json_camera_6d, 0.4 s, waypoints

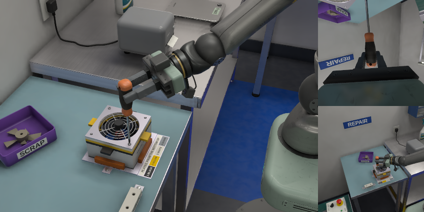R -74 -30 864, -87 46 -18, 45 58 -68, 30. Base. Camera 1586, 0 -76 -65
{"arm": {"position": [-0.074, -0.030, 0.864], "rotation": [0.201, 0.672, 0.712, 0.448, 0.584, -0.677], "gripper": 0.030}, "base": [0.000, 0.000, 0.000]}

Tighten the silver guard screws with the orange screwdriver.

{"arm": {"position": [-0.090, -0.077, 0.873], "rotation": [0.201, 0.673, 0.712, 0.449, 0.583, -0.677], "gripper": 0.000}, "base": [0.000, 0.000, 0.000]}
